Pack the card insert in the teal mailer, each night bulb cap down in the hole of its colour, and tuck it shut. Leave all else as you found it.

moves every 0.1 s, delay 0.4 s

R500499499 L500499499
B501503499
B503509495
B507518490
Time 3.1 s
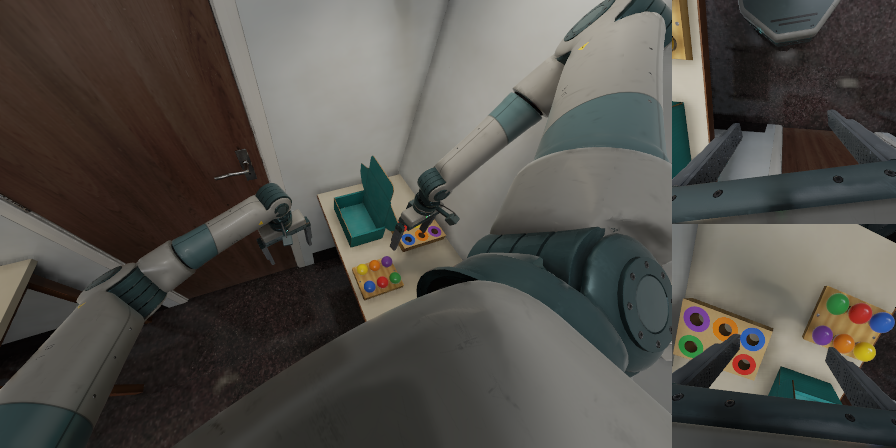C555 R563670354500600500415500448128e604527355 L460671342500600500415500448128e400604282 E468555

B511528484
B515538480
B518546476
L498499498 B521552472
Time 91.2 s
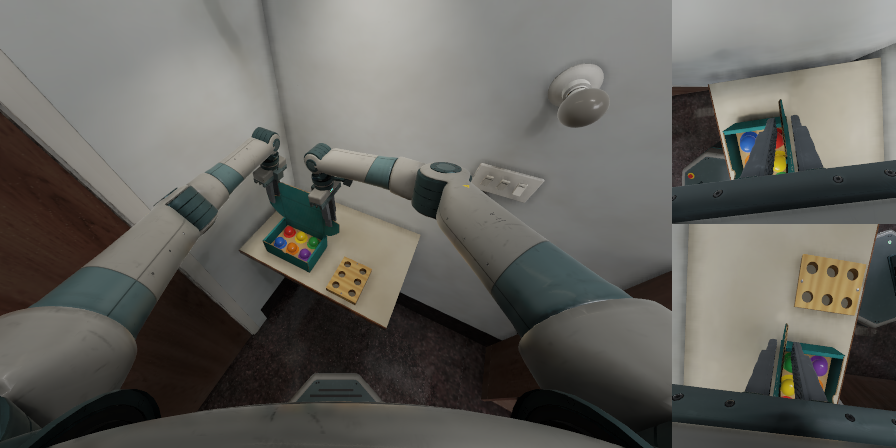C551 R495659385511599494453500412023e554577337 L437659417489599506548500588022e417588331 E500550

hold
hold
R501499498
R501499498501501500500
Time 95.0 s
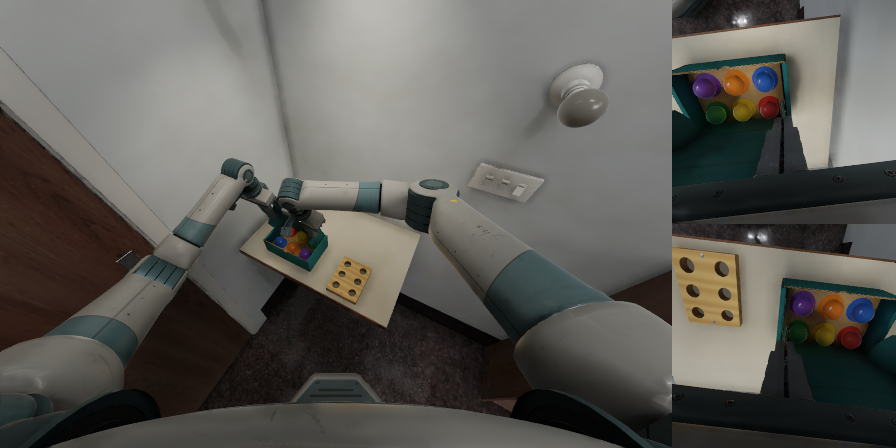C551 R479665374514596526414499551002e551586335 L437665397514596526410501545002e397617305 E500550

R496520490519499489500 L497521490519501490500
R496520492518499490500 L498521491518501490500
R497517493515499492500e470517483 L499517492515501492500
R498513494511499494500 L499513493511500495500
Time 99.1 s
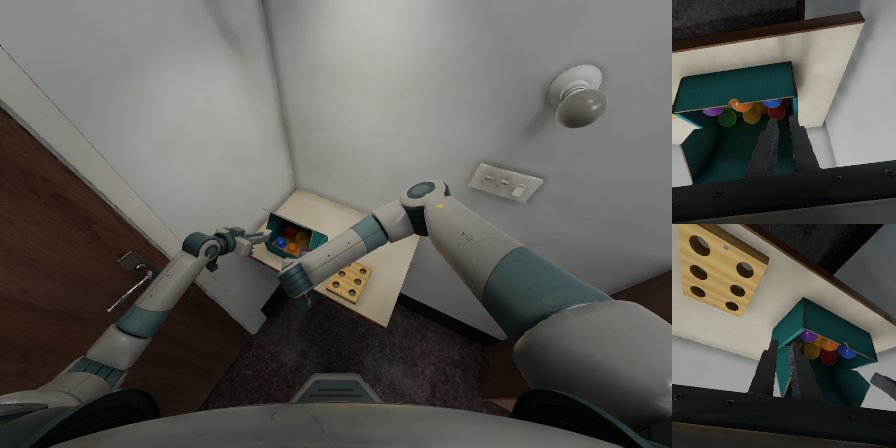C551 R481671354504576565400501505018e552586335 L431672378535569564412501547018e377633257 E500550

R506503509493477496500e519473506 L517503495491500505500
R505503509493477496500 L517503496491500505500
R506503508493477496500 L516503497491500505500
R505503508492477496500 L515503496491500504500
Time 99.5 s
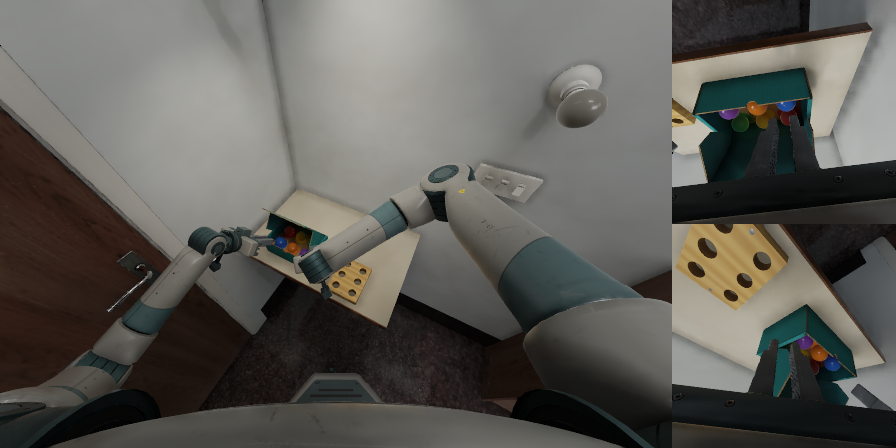C551 R483672356491582557403505478018e561577338 L436671374530577557412500547018e379634260 E500550

R506503508492477496500e513480502 L516503496491500504500
R507503508492477496500e512485501 L515502496492500504500
R508503508492477496500e512491500 L515502496492501505500
R507503508493477497500e512497499 L513501497493500504500
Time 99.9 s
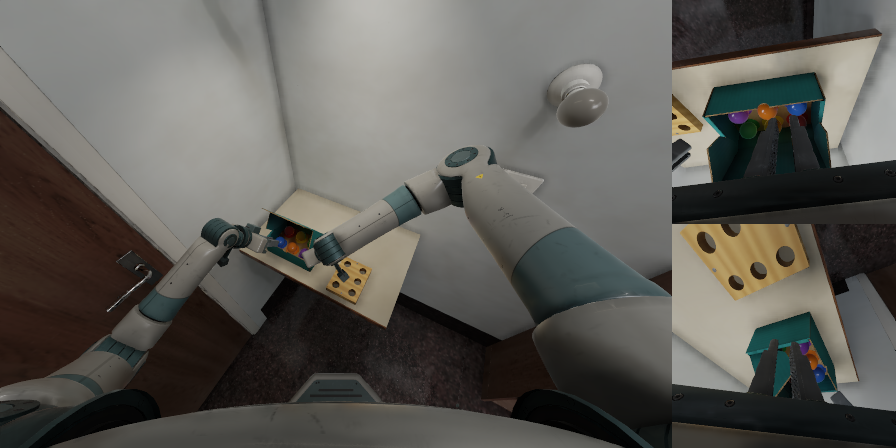C551 R484674360481587545413506452018e567568340 L441672373526584548412500547018e383634268 E500550

R507503508493478497500e509499499 L511501497494500504500
R506502507494480497500e502499500 L508500497
R505502505495484497500e500499500 L506500497497500502500
R503500503497489498500e499501500 L504499498
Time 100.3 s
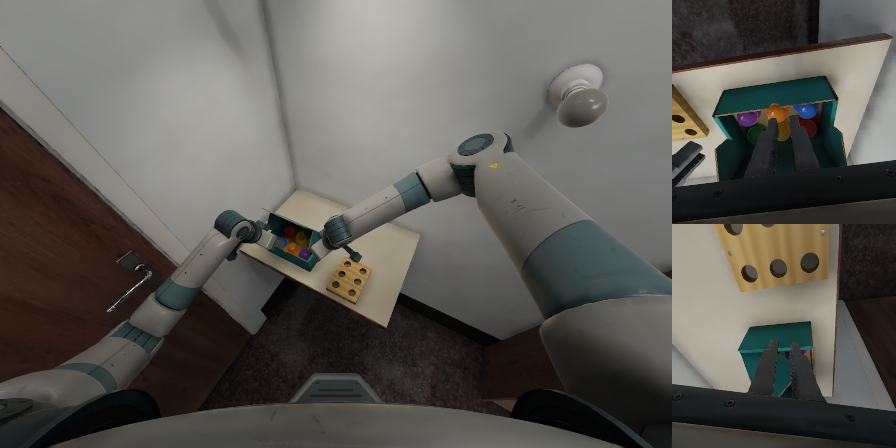C551 R486676363475592529432504427018e572562340 L447674371521590538412500548018e389634277 E500550

hold
hold
L501499499
hold
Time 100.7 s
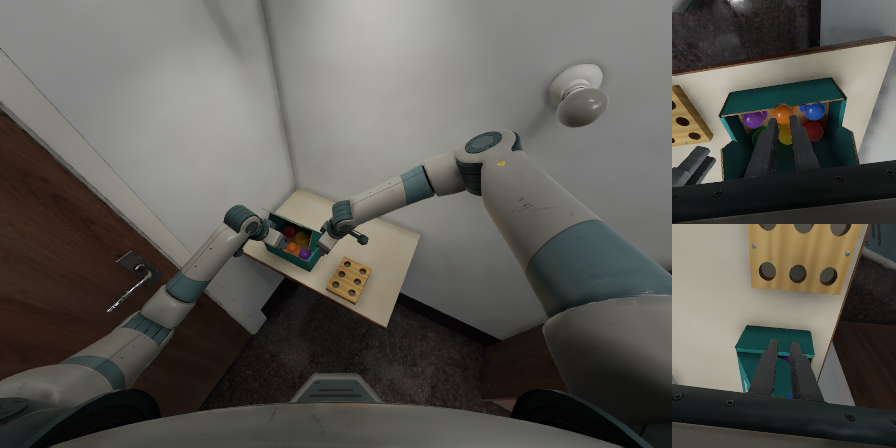C551 R488677366473595516450500414018e573562340 L449674371518592534412500547018e392634279 E500550

hold
hold
hold
L500499500
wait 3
R501499499500500500540 L500499499500500500532
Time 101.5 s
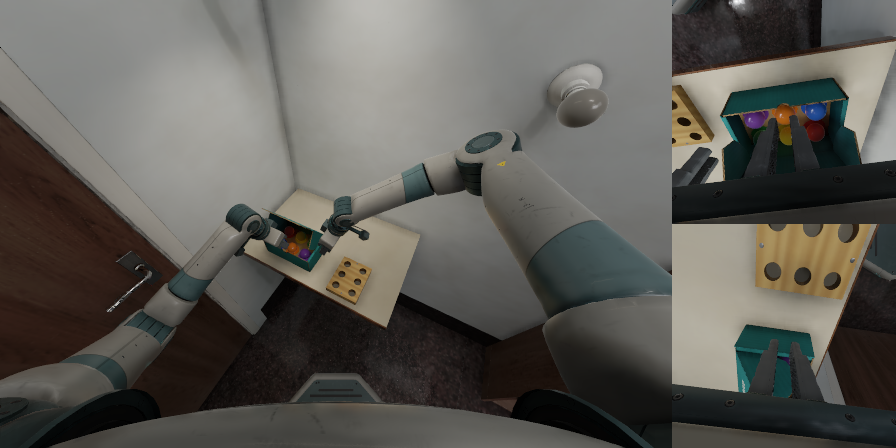C551 R488677366473595515452500412018e573562340 L450675371518593533412500547018e392634280 E500550

R501499499500500500540
R501499499500500500540
L501499499
L502501500
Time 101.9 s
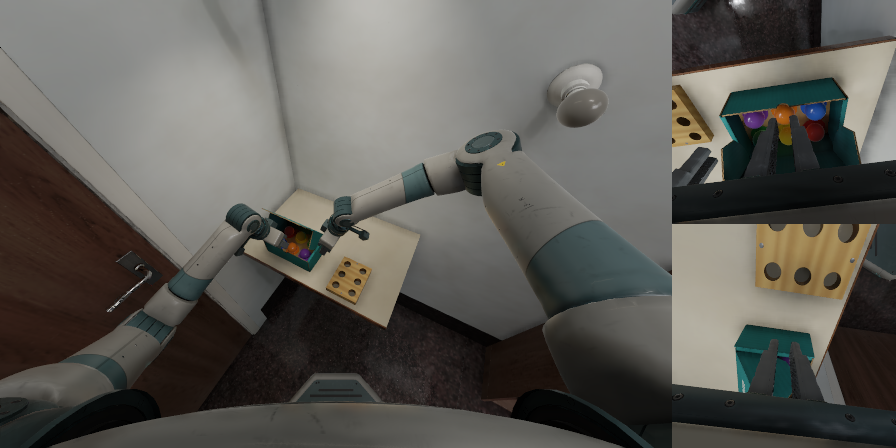C551 R488677366473595515452500412018e573562340 L450675371518593533412500547020e392634280 E500550

L504508505499500501500
R499500500 L506517510498500501500
R494505505 L508527516498500502500
R489511510 L509534519498500502500
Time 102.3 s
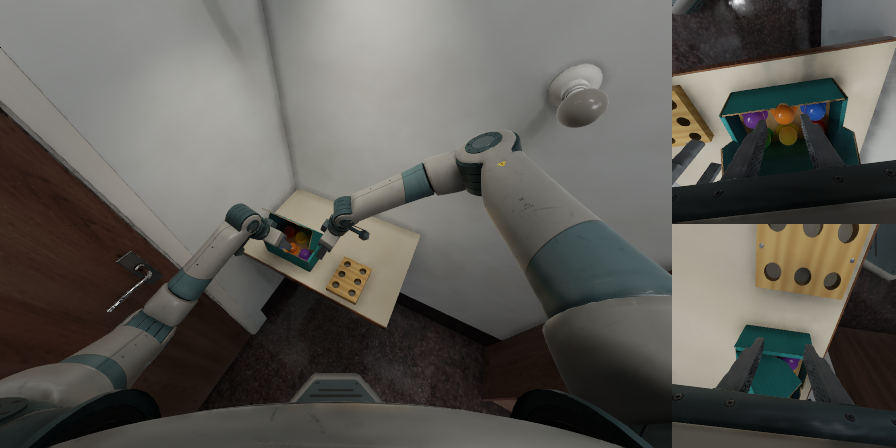C551 R488677366473595515452500412060e573562340 L449675371518593533412500548050e392634280 E500550

R485517513 L509536517
R486519513 L506532513498500501500
R491517508 L505522507497500502500
R497513503 L503511503496500503500
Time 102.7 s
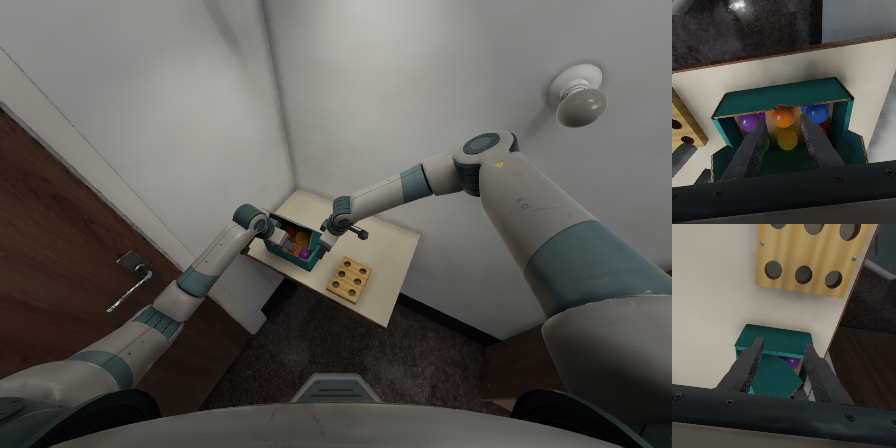C551 R486678368473595514453500412060e571564340 L452683376517594531412500548050e397635284 E500550

R501509499 L502504500
R503507498
hold
R504507498 L500499500
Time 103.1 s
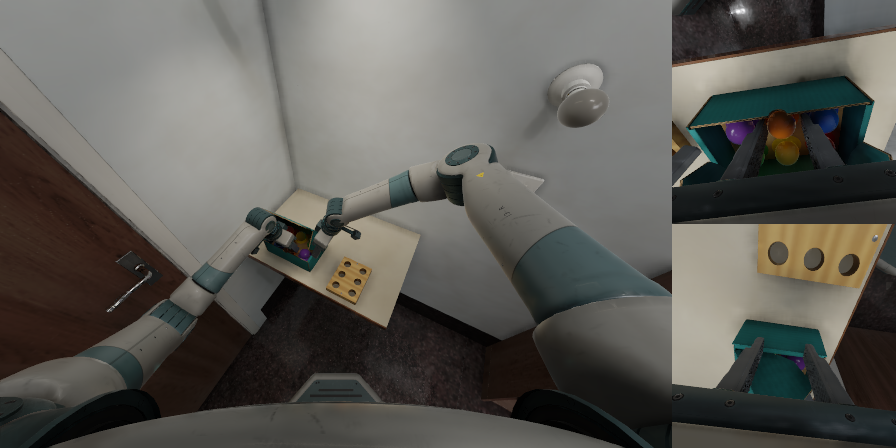C551 R483685371473595514452500412060e566569339 L454692379515595527412500548050e402635287 E500550

hold
hold
hold
hold
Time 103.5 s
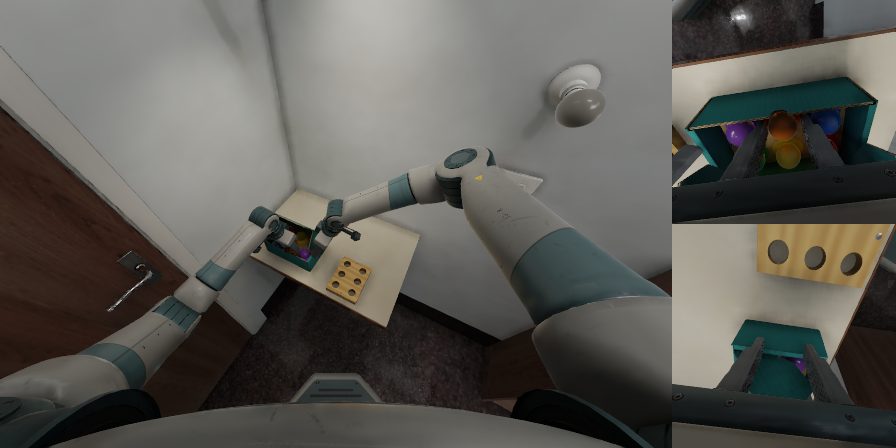C551 R483685372472595515452500412059e566570340 L453693380514596526412500548050e403635288 E500550

hold
L501499500
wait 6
L501499500500500500496
hold
hold
hold
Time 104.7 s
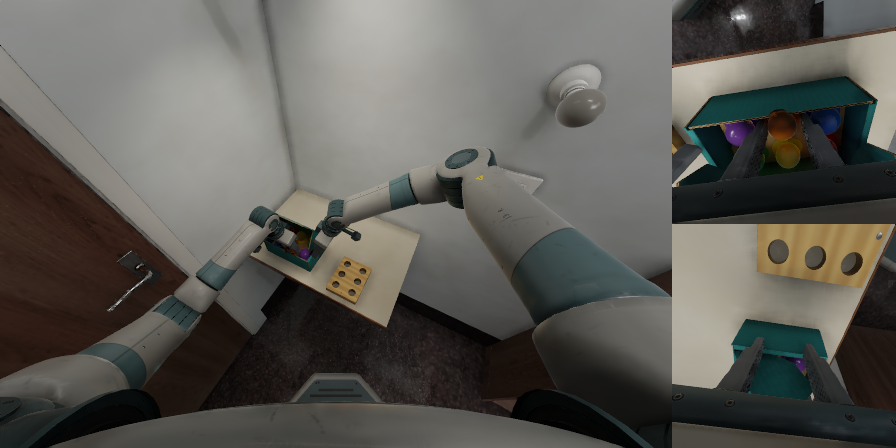C551 R483685372472595515452500412059e567570340 L454692380514596526412500548050e403635288 E500550

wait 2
L499487497502500499504
L498475494505501497500
L496463491508504498500
L496459489510509499500
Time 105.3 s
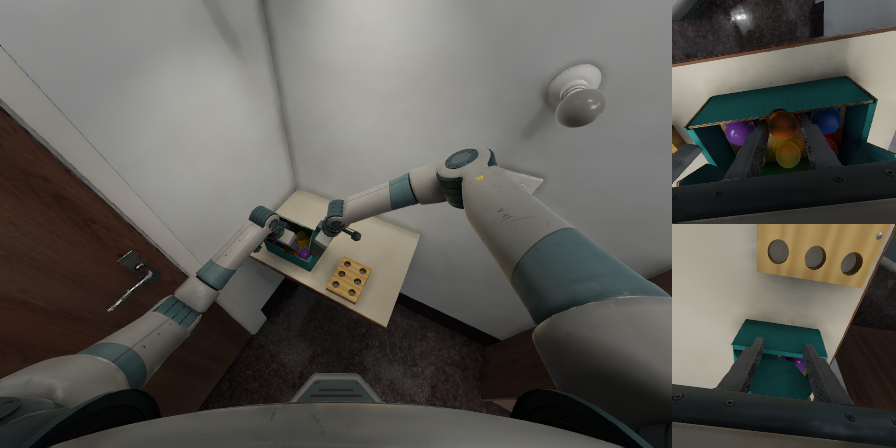C551 R483685372472595515452500412059e567570340 L454692380514596526412500548046e403635289 E500550

L495461488509514503500
L496466488508517506500
L497471488507519508500
L497473489507520508500
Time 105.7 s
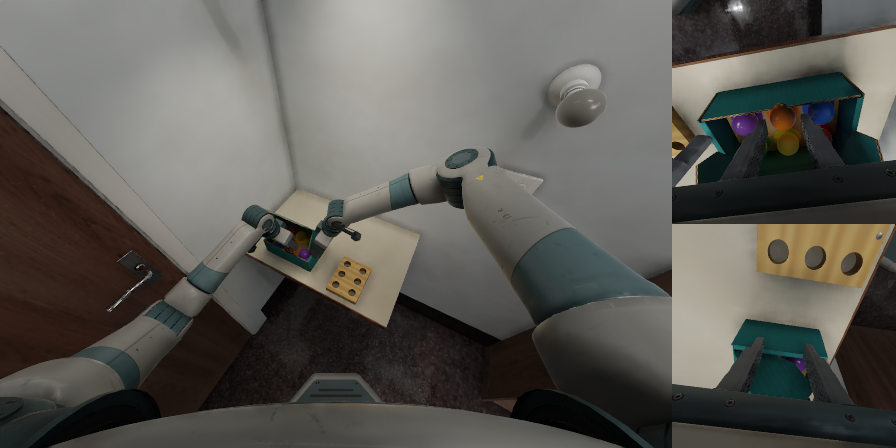C551 R483685372472595515452500412059e567570340 L452682378517593533414498551050e397634285 E500550

L496473489507520508500
L496473489506520508500
L496474489506520509500
L497474489506521509500
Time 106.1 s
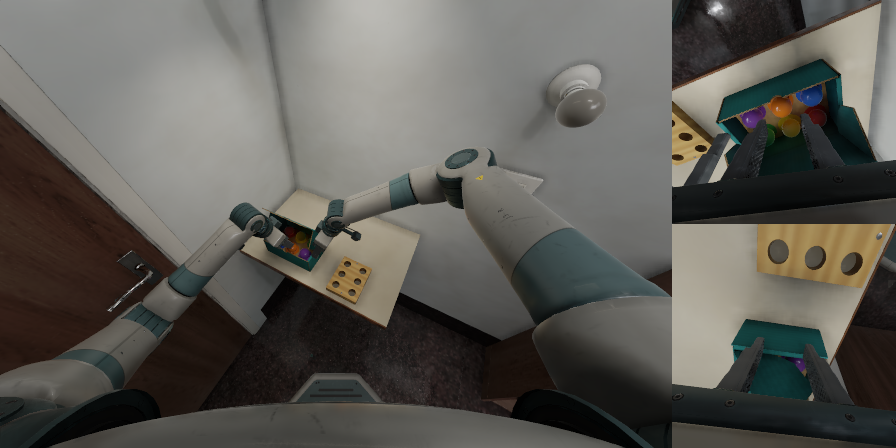C551 R483685372472595515452500412059e567570340 L451671374517591538427486567050e388630283 E500550

L498474489507521509500
L497474489507520509500
L497475489507520508500
L497474489506520508500
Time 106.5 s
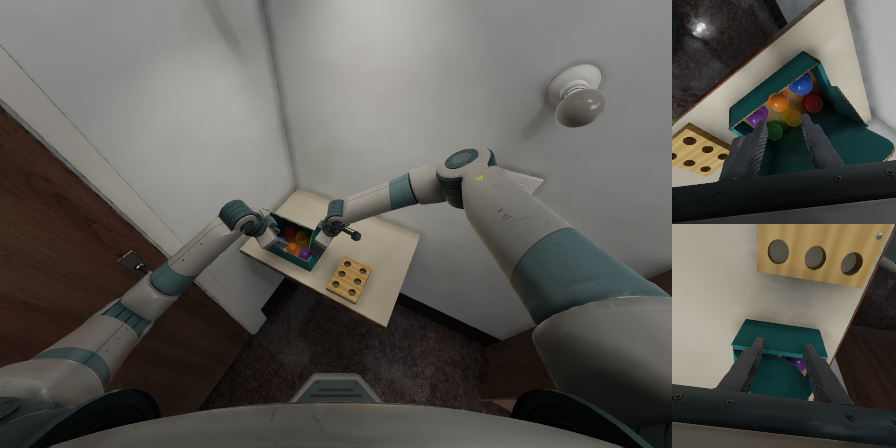C551 R483685372472595515452500412059e567570340 L450664371518590541445475579050e382626284 E500550

L497474489506520509500
L498473489506520509500
L498473489507520509500
L498473489507520508500
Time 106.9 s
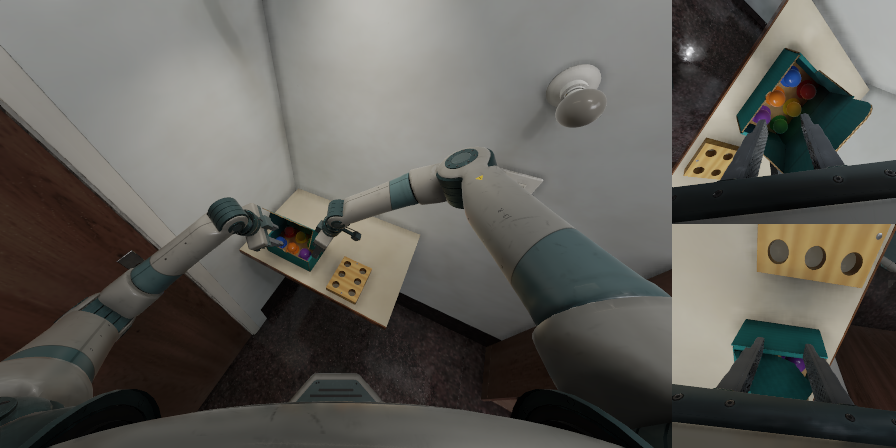C551 R483685372472595515452500412059e567570340 L448654367519588544472462588050e373618284 E500550

L498474490507520508500
L500475495507520508500
L506479505507520508500
L513484517507520508500
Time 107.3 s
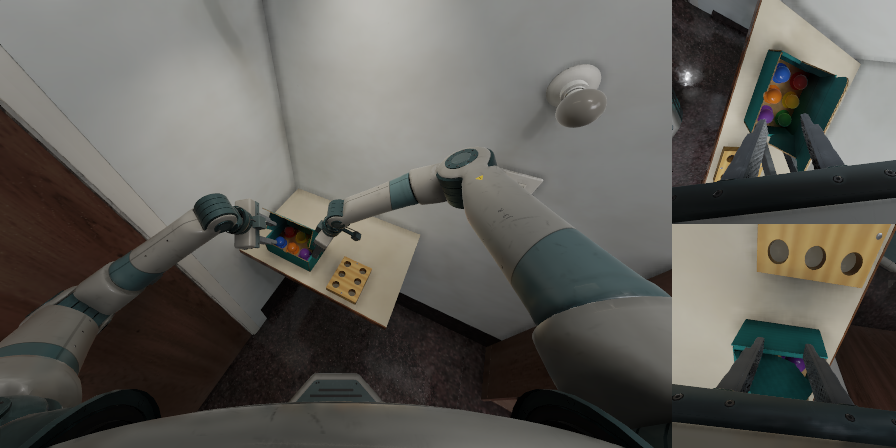C551 R483685372472595515452500412059e567570340 L447645363520586547497453588050e367611284 E500550

L519492530506520507500
L523500538506518506500
L521514537505512504500
L518525530503506502500
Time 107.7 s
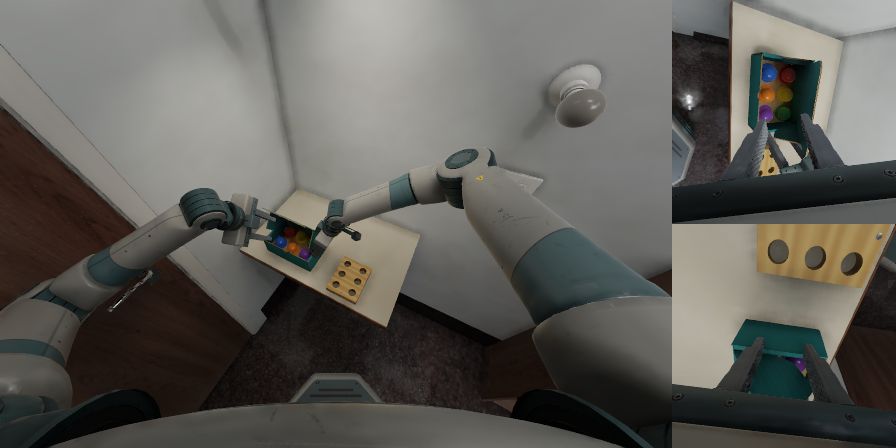C551 R483685372472595515452500412059e567570340 L448637364523584549523447581050e364605287 E500550

L514530522501502501500
L510527516
L506517509
hold
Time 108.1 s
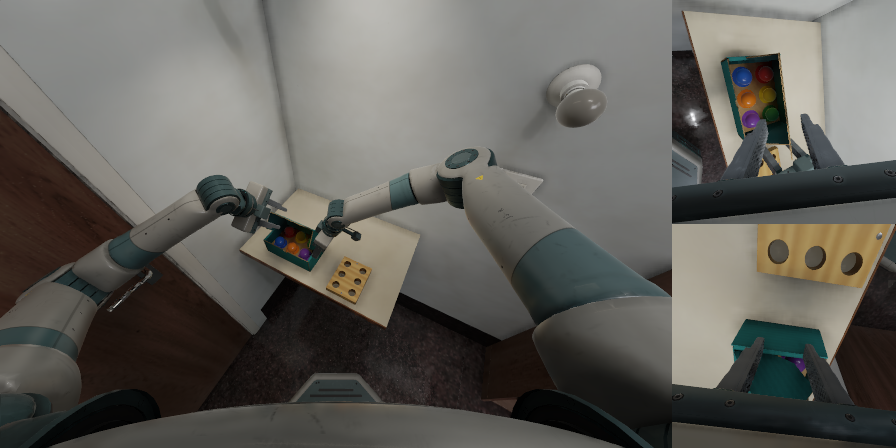C551 R483685372472595515452500412059e567570340 L455641376527583549539444573050e370606294 E500550

hold
L501500500
hold
L501500500500500500460
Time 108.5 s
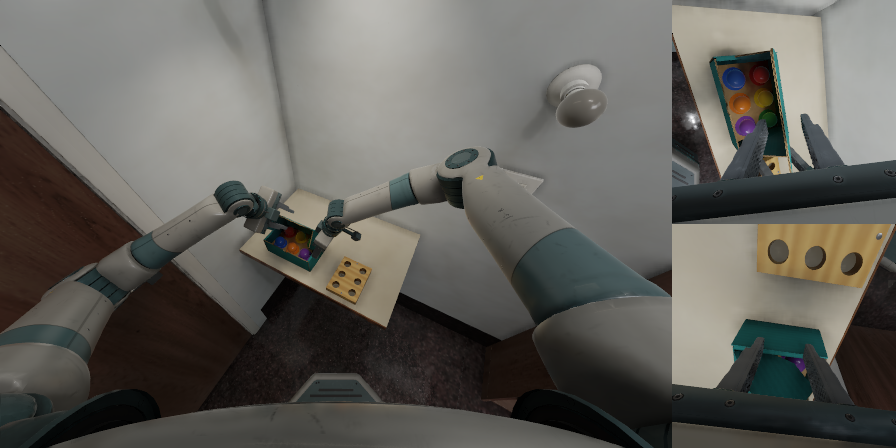C551 R483685372472595515452500412059e567570340 L457648380527583549539444573050e374609295 E500550

L501499499500500500460
L501499499500500500460
L501499499500500500483
hold
hold
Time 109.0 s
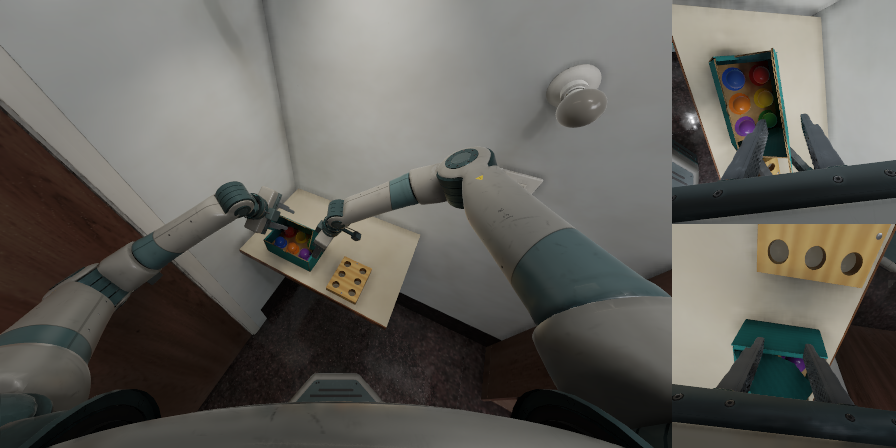C551 R483685372472595515452500412059e567570340 L457648380527583549539444573048e374609295 E500550

L501500500501500500500
L501500499504500498500
L500502498508500496500e494511481
L500503497513500493500
L499505496517500491500
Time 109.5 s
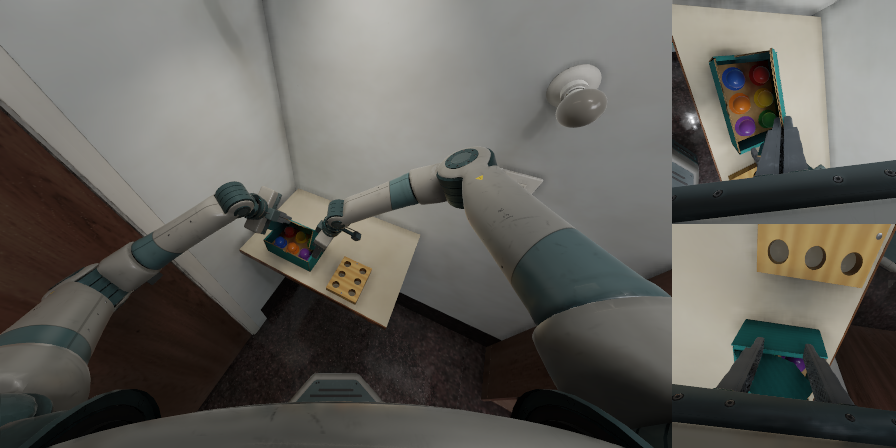C551 R483685372472595515452500412059e567570340 L457648380527583549539444573002e374609295 E500550

L499506496520500489500
L499506496522500489500
L499506496522500488500
L500506497522499488500
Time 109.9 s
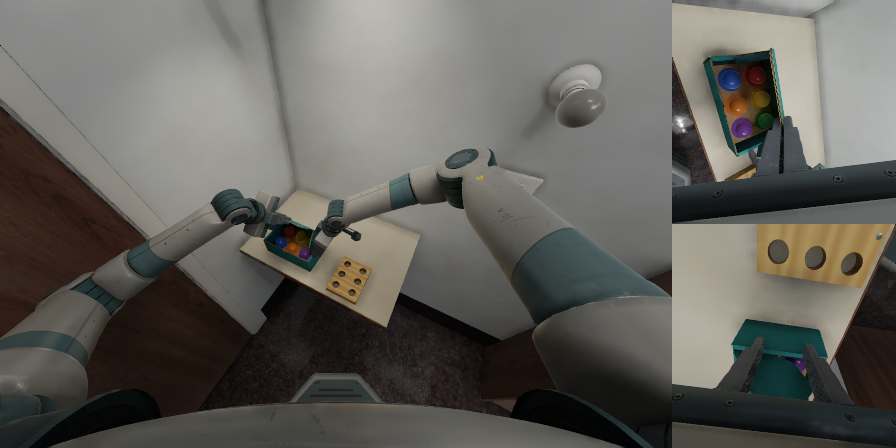C551 R483685372472595515452500412059e567570340 L457648379531576557536435567002e370613286 E500550

L500506498522499488500
L501506498521500489500
L501506498521500489500
L501506499521500489500
